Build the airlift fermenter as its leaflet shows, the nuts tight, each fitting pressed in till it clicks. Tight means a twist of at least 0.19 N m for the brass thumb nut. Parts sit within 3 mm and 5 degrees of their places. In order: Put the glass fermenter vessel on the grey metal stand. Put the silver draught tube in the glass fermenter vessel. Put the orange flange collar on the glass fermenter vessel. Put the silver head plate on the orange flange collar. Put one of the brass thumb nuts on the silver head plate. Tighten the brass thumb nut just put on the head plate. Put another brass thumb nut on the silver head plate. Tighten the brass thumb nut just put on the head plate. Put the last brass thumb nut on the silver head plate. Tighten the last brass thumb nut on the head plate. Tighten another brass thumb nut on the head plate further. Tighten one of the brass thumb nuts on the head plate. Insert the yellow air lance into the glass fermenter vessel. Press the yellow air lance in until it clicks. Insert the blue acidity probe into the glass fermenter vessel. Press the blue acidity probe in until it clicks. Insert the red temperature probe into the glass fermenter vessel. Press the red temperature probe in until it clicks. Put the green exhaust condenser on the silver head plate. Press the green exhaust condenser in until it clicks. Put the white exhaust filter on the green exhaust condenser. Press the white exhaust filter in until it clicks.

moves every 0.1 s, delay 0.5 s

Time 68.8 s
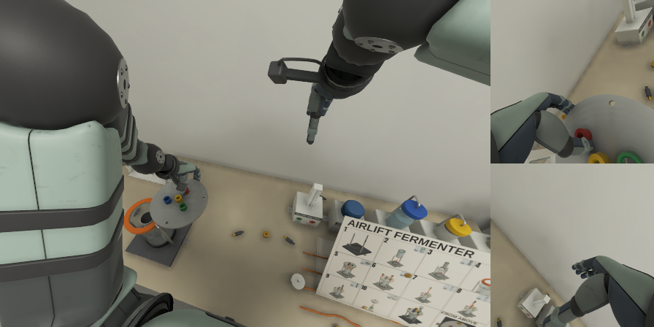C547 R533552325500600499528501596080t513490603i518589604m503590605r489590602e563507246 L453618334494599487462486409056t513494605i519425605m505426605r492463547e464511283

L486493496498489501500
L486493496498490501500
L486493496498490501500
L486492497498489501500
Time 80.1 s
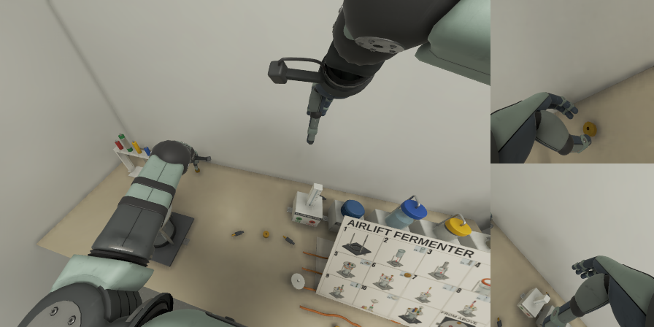C547 R533552325500600499528501596080t513490603i518589604m503590605r489590602e563507246 L437666402500600500523500403039t513487604i520435605m505434605r492466556e455575322

hold
L499506499
L497513499
L497517499
L499517499
L501514498
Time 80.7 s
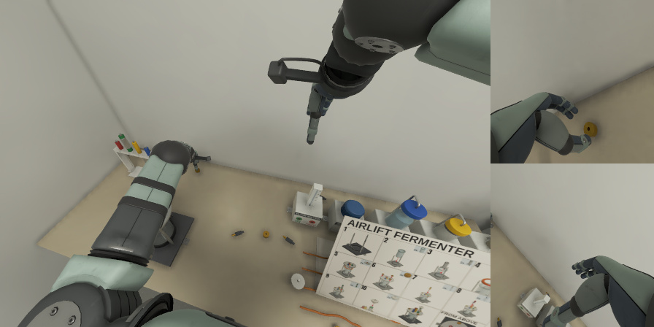C547 R533552325500600499528501596080t513490603i518589604m503590605r489590602e563507247 L437666402500600500523500403039t513487604i520435605m505434605r492466556e454575322

L501510498
L501504499
hold
hold
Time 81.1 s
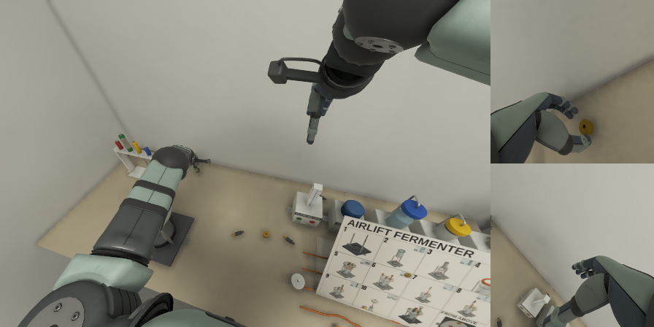C547 R533551325500600499528501596080t513490603i518589604m503590605r489590602e563507247 L436672402500600500524500403039t513487604i520435605m505434605r492466556e453579322

Lt500498500i500502500m500501500
Lt500495500i500505500m500505500
Lt500491500i500509500m500508500
Lt500489500i500510500m500510500
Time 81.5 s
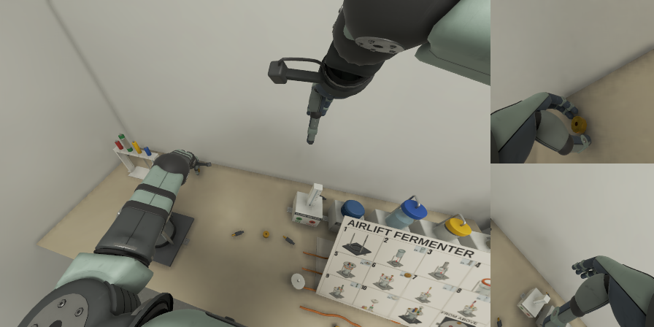C547 R533552325500600499528501596080t513490603i518589604m503590605r489590602e563507246 L436676402500600500524500403039t513487604i520435605m505434605r492466556e452585322

Lt500490500i500508500m500511500
Lt500497500i500506500m500504500
Lt500499499i500502499m500500499
Lt501493498i499504499m500501499r500500498
Lt502486496i499506498m500504498
Lt502485496i499507498m500505498r500500497
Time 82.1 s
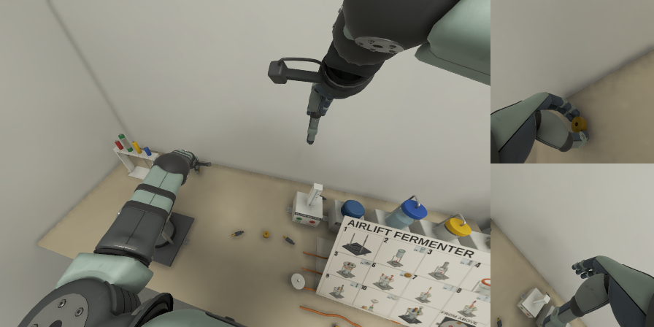C547 R533551325500600499528501596080t513490603i518589604m503590605r489590602e563507247 L436676402500600500524500403023t513479604i520443606m505442605r492466556e452585322

Li499509497m500506498
Lr500500498
Lr500500498
Lr500500498
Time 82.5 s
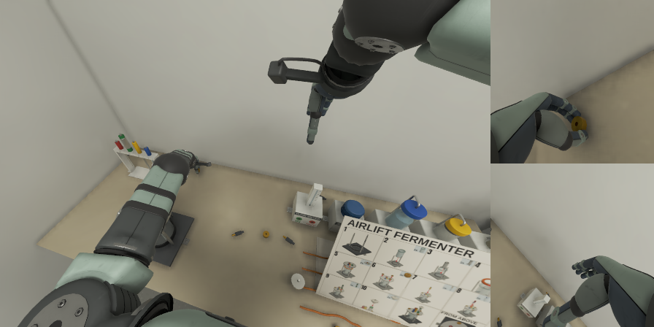C547 R533551325500600499528501596080t513490603i518589604m503590605r489590602e563507247 L436676402500600500524500403020t512478604i520445606m505445605r492466555e452585322

hold
L501496498r500500498
L500485498
L500471495
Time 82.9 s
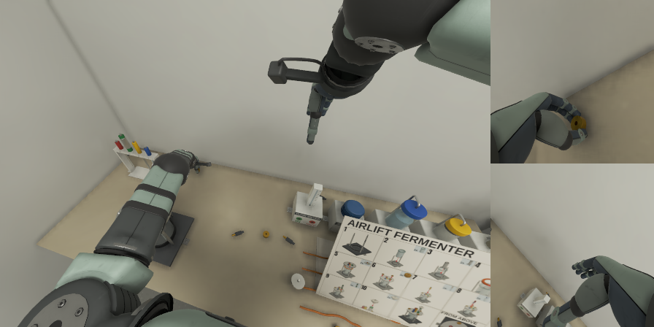C547 R533552325500600499528501596080t513490603i518589604m503590605r489590602e563507246 L436676402500600500524500403018t513476604i520446605m505446605r492466552e452585322

L497462484500495500500r500499498
L494459471500490500500e522449496
L492460462500487501500e523448491
L491462458500486500500e519451487
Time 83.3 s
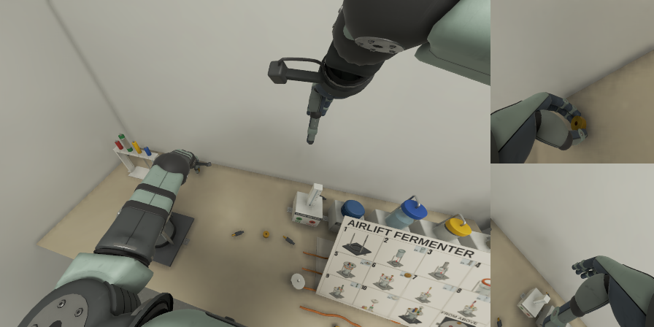C547 R533552325500600499528501596080t513490603i518589604m503590605r489590602e563507246 L436675402500600500524500403018t512477604i520446605m505446605r492466550e452584322

L491464456500485500500t502486496r500499499
L490465456500485500500
L490465457499485500500
L490465457499486500500
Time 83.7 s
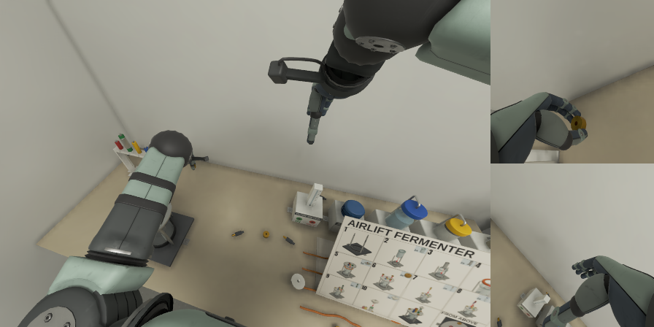C547 R533551325500600499528501596080t513490603i518589604m503590605r489590602e563507246 L434660395500600500532500405018t512477604i520446605m505446605r492465548e457567321

L490465457500486500500
L491465457500485500500
L491465457499485500500
L491465457499486500500
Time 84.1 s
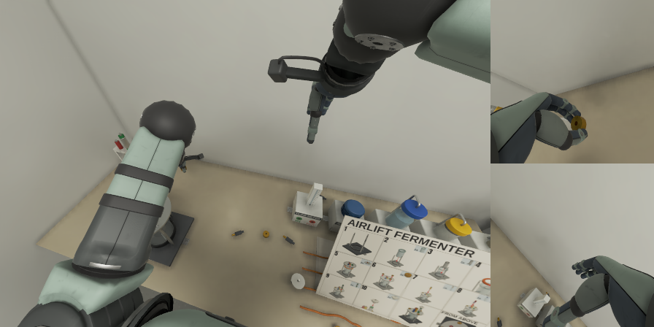C547 R533551325500600499528501596080t513490603i518589604m503590605r489590602e562507246 L430645377500600501551501414018t513477604i520446605m505446605r492464547e465546315

L490465457500486500500
L491468458500486500500
L492482463499487500500
L493498470499490500500e497492492
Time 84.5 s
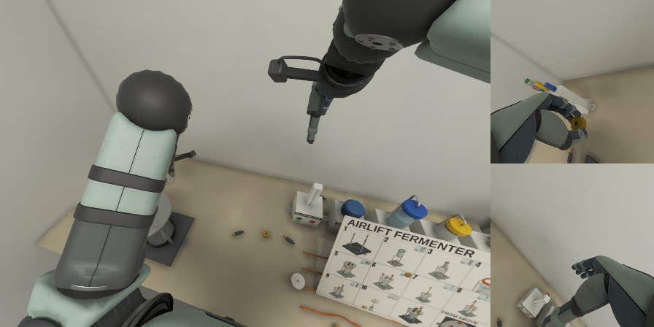C547 R533551325500600499528501596080t513490603i518589604m503590605r489590602e562507247 L426631360500600501568500427018t513477604i520446605m505446605r492464547e469531305

L496511483500494500500e494500504
L499514494e496505510
L500511498
hold
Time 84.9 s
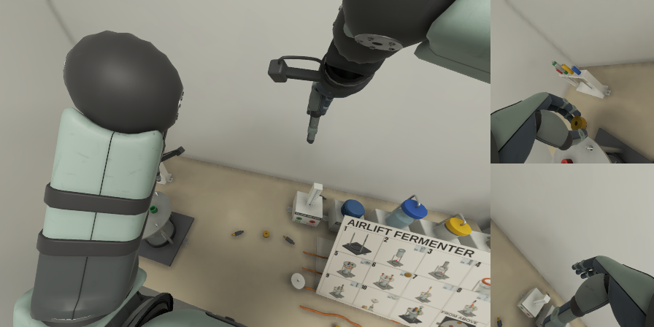C547 R533551325500600499528501596080t513490603i518589604m503590605r489590602e562507247 L421617342500600501582500443018t513477604i520446605m505446605r492464547e472517289

hold
L501498499500500500500
hold
hold
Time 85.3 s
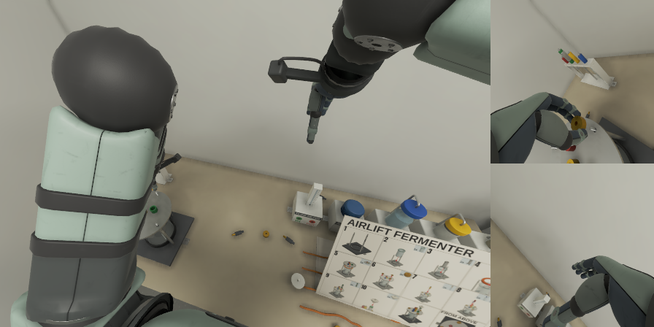C547 R533551325500600499528501596080t513490603i518589604m503590605r489590602e563508247 L420622337500600501585500448018t513477604i520446605m505446605r492464547e471518290

hold
hold
hold
L500501498
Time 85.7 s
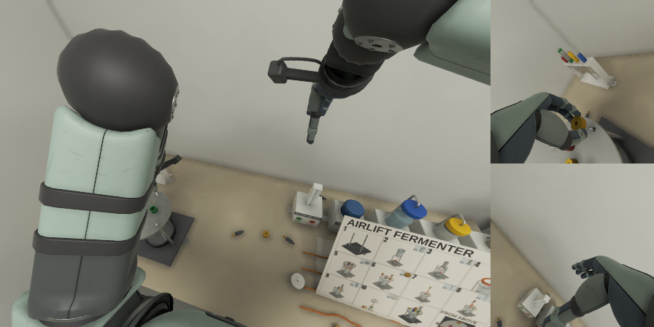C547 R533551325500600499528501596080t513490603i518589604m503590605r489590602e563507247 L420622337500600501585500448018t513477604i520446605m505446605r492464547e471518291

L501503498
L501505498
L501505499
L501505499
L502505499
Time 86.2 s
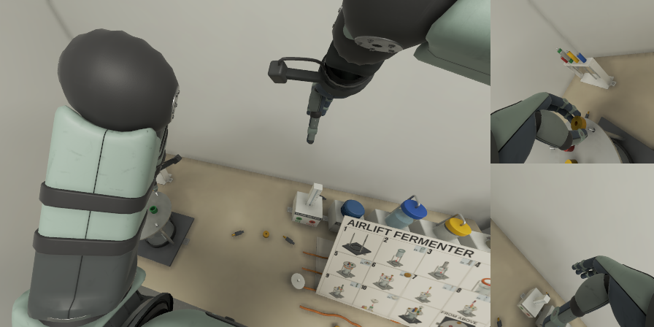C547 R533551325500600499528501596080t513490603i518589604m503590605r489590602e563507247 L420622337500600500585500448018t513477604i520446605m505446605r492464547e471518291

L501505499
L500504499
L500504499
L501505499
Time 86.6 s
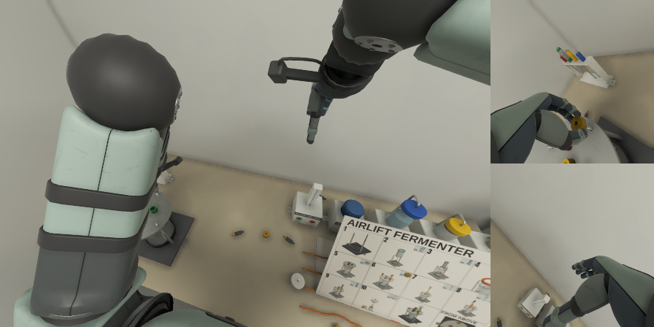C547 R533551325500600499528501596080t513490603i518589604m503590605r489590602e563507247 L420624337500600500585500448018t513477604i520446605m505446605r492464547e471519292

L501505498
L500505498
L500505499
L500504499
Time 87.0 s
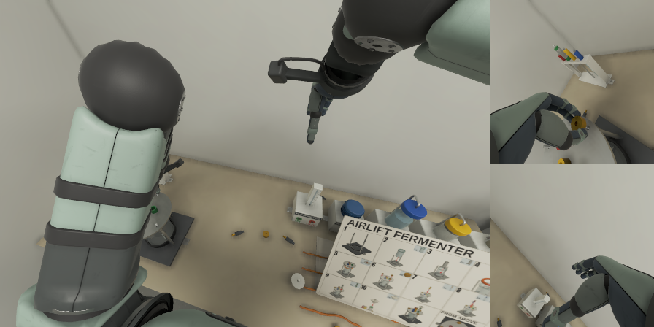C547 R533551325500600499528501596080t513490603i518589604m503590605r489590602e563507247 L421627337500600500585500448018t513477604i520446605m505446605r492464547e471521294

L501502499
L501499499
hold
hold
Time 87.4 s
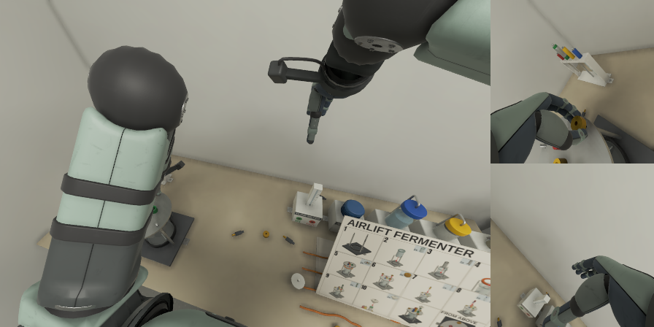C547 R533551325500600499528501596080t513490603i518589604m503590605r489590602e563507247 L421629337500600500585500448018t513476604i520446605m505446605r492464547e471523296

hold
hold
hold
L501499499500513500500t503484495i498510497m500506498r500499500
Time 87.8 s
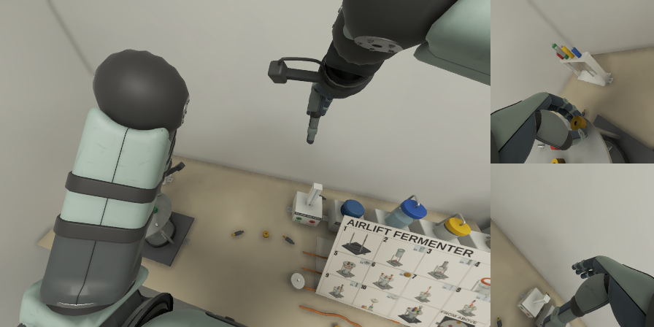C547 R533551325500600499528501596080t513490603i518589604m503590605r489590602e563508247 L420630337500600501585500448018t513476604i520446605m505446605r492464547e471523297

L500499499500527500500t504481494i498512496m500508497
L500500499500537500500
L500500499500541500500e450489499
L500500499500543500500e452495501
L500500499500543500500e454501503
L501500500500545501500
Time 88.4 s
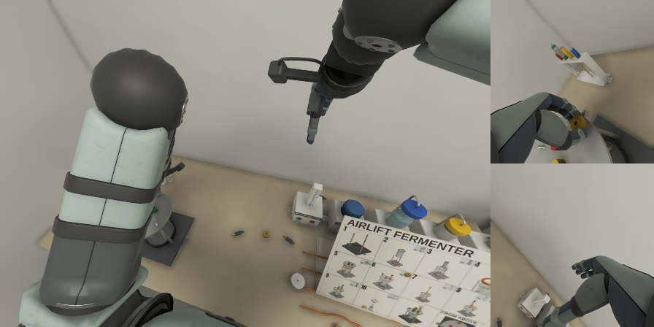C547 R533551325500600499528501596080t513490603i518589604m503590605r489590602e563507247 L421630337500600500582500443018t513476604i520446605m505446605r492464547e470523297

L501500499500549501500t500481493
L501500499500553500500e447511496
L501500499500556500500
L501500499500557500500
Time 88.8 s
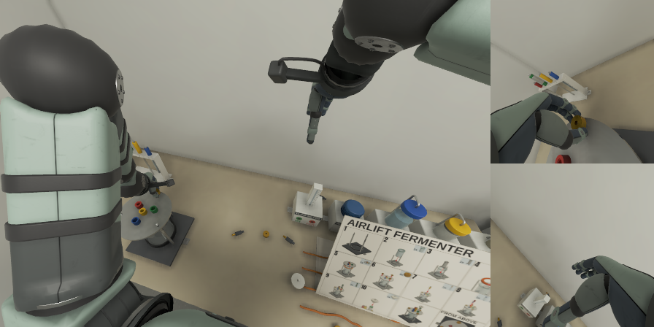C547 R533551325500600499528501596080t513490603i518589604m503590605r489590602e563508247 L421630337501600500539500408017t515476604i521446605m505447605r492464547e452518297

L501500499500556500500
L501500499500555500500t499481494m500506498
L501500499500555501500
L501500499500555501500
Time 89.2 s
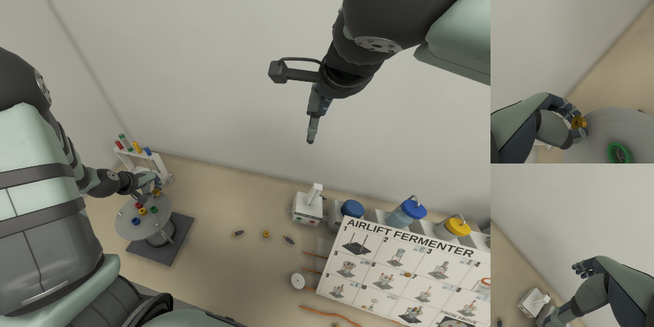C547 R533551325500600499528501596080t513490603i518589604m503590605r489590602e563508247 L421630337501600500472500404017t515476604i521446605m505447604r492464547e430520295

L501500499500555500500
L501500500500555500500
L501500500500555501500
L502500499500555501500e515517517
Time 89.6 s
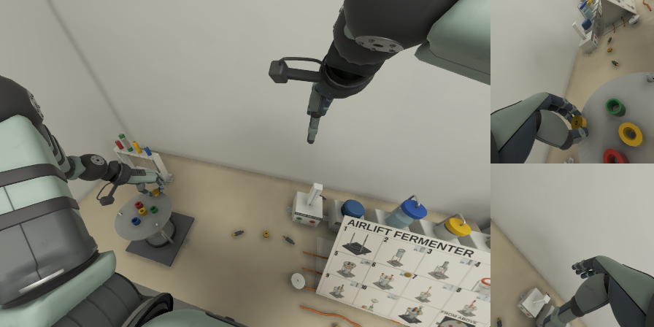C547 R533551325500600499528501596080t513490603i518589604m503590605r489590602e563508247 L421630337501600500411501454017t515476604i521446605m505447604r492464547e420529299

L502500499500555501500t499482494i497513496m500508497
L502500499500555501500e540507518
L502500499500555501500e558503517
L502500499500554501500
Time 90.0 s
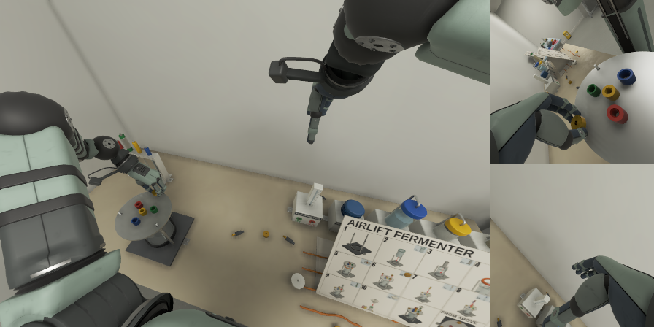C547 R533551325500600499528501596080t513490603i518589604m503590605r489590602e563508247 L421630337501600500405501531017t514476604i521446605m505446605r492464547e419539306

L502500499500548501500e576514510
L502500500500538501500t501485495i498510497m500507497
L502500500500523500500t500494499i499504499m500503499
Lt500501500i500500499m500499500
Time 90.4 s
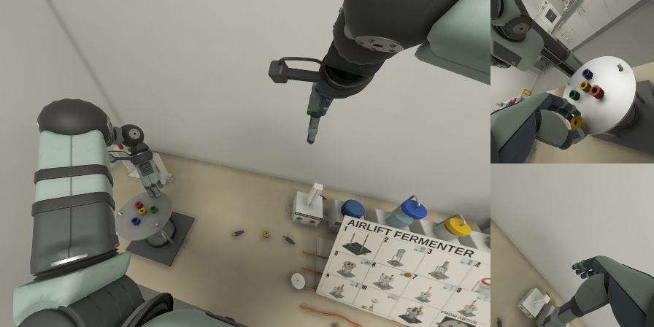C547 R533551325500600499528501596080t513490603i518589604m503590605r489590602e563507247 L421630337500600500455500589017t513475604i520445605m505446605r492464547e430544313

Li500500499
L501500499t499501500m500499500
Lt499501500i499500500
Lt500503500i500498500m500498500
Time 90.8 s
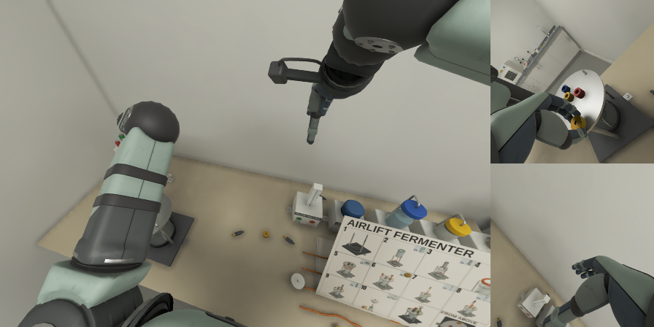C547 R533552325500600499528501596080t513490603i518589604m503590605r489590602e563508247 L420630337500600499521501598017t512475604i520445605m504446605r492464547e459549317

Lt500506500i500494500m500494500r500501502
Lt500506500i499494500m501492500r500501504
Li499496500m501495500r500501504
Li500499500m501499500r500501505
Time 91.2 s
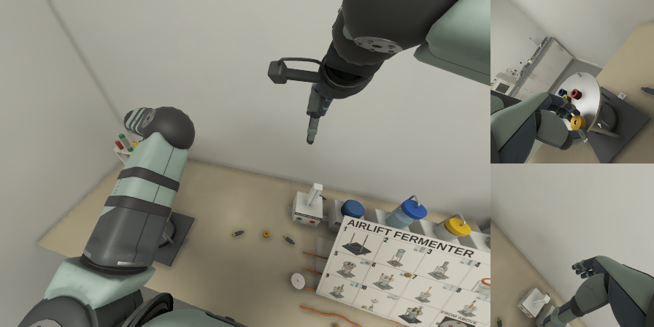C547 R533551325500600499528501596080t513490603i518589604m503590605r489590602e563507247 L421630337500600499529501596021t513477604i521443605m504444605r492464547e463550317

Li500501500r500501504
Lr500501504
hold
hold
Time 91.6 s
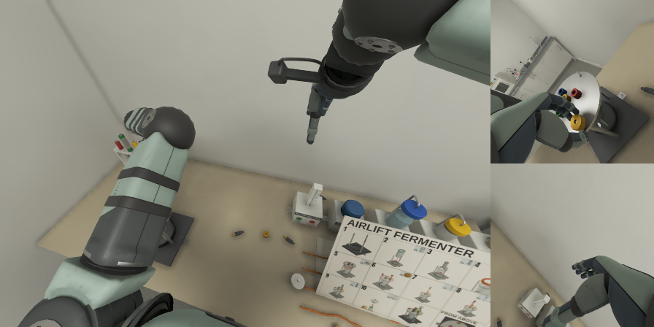C547 R533552325500600499528501596080t513490603i518589604m503590605r489590602e563507247 L421630337500600500529501596031t512482604i520438605m504438605r492464549e463550317

hold
hold
L500500498
hold
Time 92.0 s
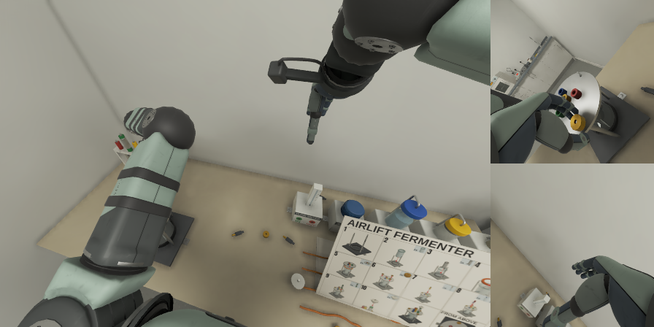C547 R533552325500600499528501596080t513490603i518589604m503590605r489590602e563507247 L421630337500600500529501596034t512484604i520437605m505437605r492466555e463550317

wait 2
L501499498500487500500
L500499497501472500500
L499499497501458500500
L498500497500450500500
L499499497500446500500
L501498497500445500500
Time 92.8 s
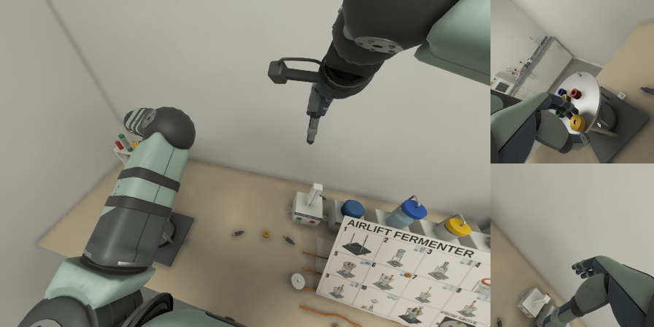C547 R533552325500600499528501596080t513490603i518589604m503590605r489590602e563507247 L421630337499600499527501596034t512484604i520437605m505437605r492466555e463550317

L502498497501444500500
L502499497501445500500
L501499498500445500500
L501499498500445500500e477481471
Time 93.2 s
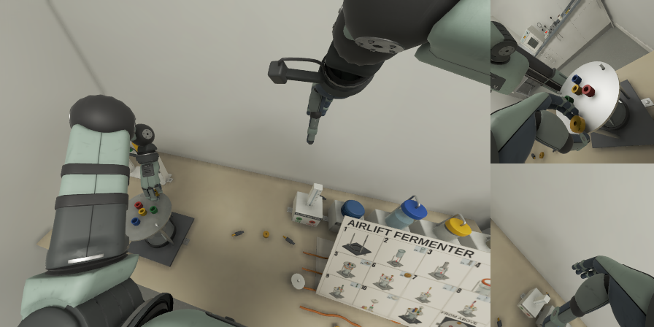C547 R533551325500600499528501596080t513490603i518589604m503590605r489590602e563507247 L421630337500600499466500594034t512484604i520437605m505437605r492466555e438544315

L500499499500445500500
L500499498500445500500
L501499499501445500500
L501499499501446500500e507480483
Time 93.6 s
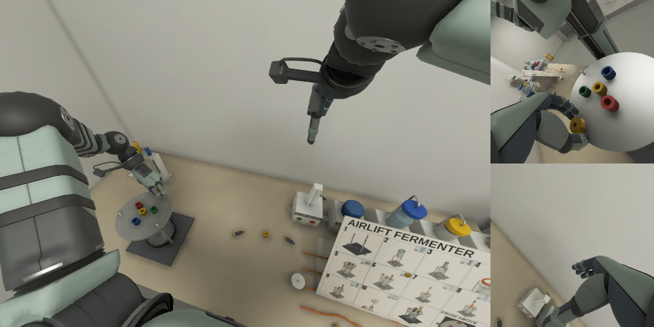C547 R533552325500600499528501596080t513490603i518589604m503590605r489590602e563508247 L421630336500600500405500532034t512484604i520437605m505437605r492466555e416536303

L501498500501446501500e519481493
L501498500500445501500e533482504
L500499501500444500500e544485511
L500499501501446500500
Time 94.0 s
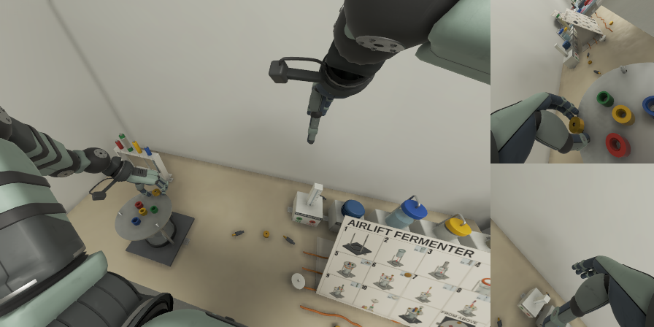C547 R533551325500600499528501596080t513490603i518589604m503590605r489590602e563508247 L421630336501600499411500455034t512484604i520437605m505437605r492466555e412527291

L501499500501451500500
L501498500501456500500
L500498500501458500500
L500499500501459500500
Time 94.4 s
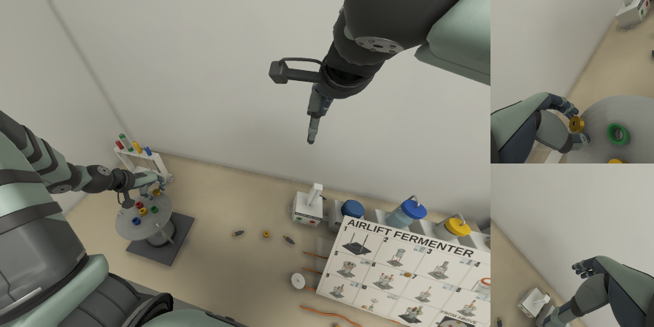C547 R533552325500600499528501596080t513490603i518589604m503590605r489590602e563508247 L421630337500600499460499408034t512484604i520437605m505437605r492466555e419521290

L501499499501459500500e560512506
L501499500501460500500e538509502
L500498500501463500500
L499499499501474500500
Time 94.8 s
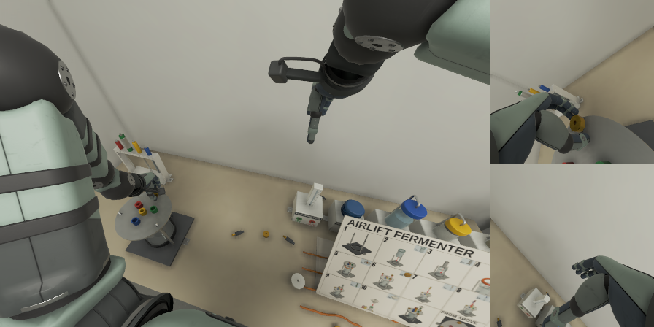C547 R533551325500600499528501596080t513490603i518589604m503590605r489590602e563508247 L421630337500600500527499404034t512484604i520437605m505437605r492466555e441517294

L499499499500487500500
hold
hold
hold
